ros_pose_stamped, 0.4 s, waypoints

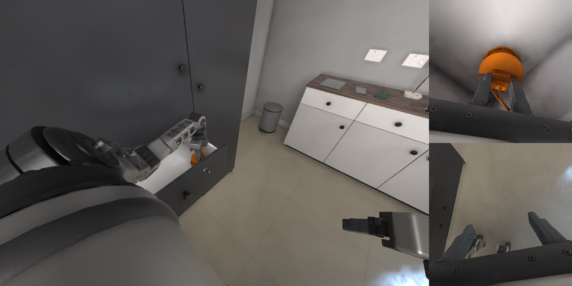R 376 -98 319, 37 17 -91, 42 -91 0, 94. L 427 486 62, -2 -1 -100, 85 52 -2, 30. Base. Head 44 42. Camera 99 58 625, 53 52 -67, 70 -72 0
right_pose: {position: {x: 0.3756, y: -0.0978, z: 0.3194}, orientation: {x: -0.955, y: -0.211, z: -0.204, w: 0.044}}
right_gripper: {position: 0.0940}
left_pose: {position: {x: 0.4271, y: 0.4862, z: 0.0623}, orientation: {x: -0.489, y: -0.872, z: 0.009, w: 0.007}}
left_gripper: {position: 0.0299}
base: {forward: 0.0000, left: 0.0000, turn_left: 0.000}
head: {pan: 0.773, tilt: 0.733}

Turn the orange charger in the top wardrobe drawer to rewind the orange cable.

right_pose: {position: {x: 0.3762, y: -0.0974, z: 0.3191}, orientation: {x: -0.955, y: -0.211, z: -0.204, w: 0.044}}
left_pose: {position: {x: 0.4329, y: 0.4902, z: 0.0621}, orientation: {x: -0.351, y: -0.936, z: 0.000, w: 0.001}}
left_gripper: {position: 0.0201}
base: {forward: 0.0001, left: 0.0000, turn_left: 0.000}
head: {pan: 0.770, tilt: 0.733}
